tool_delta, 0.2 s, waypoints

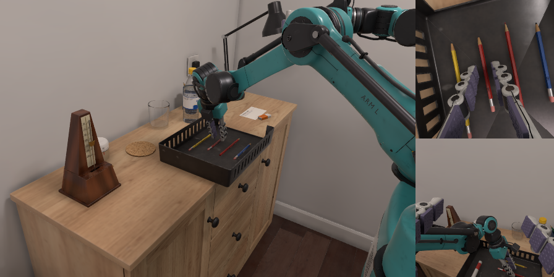R 208 117 920, -99 7 14, 15 29 94, 116. L 68 520 1031, 22 91 36, 86 0 -51, 23. Camera 562, 3 46 89, 100 -6 0

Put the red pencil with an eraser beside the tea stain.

R500500500500500500500 L495500511
